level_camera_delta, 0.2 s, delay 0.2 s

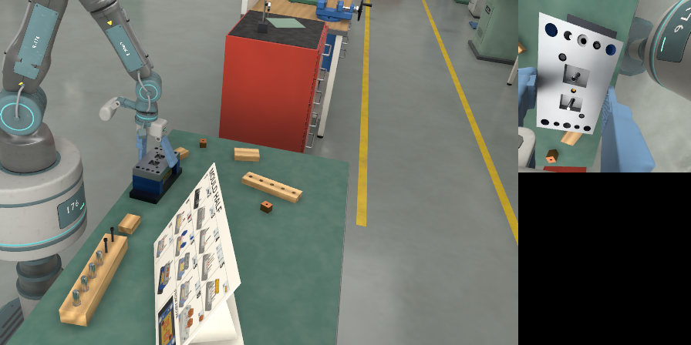R -278 836 1351, -8 100 2, -96 -8 27, 90. Base. Camera 924, 6 53 84, 99 -11 0

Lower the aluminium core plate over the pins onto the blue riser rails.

R501493500500500499500 B500500500
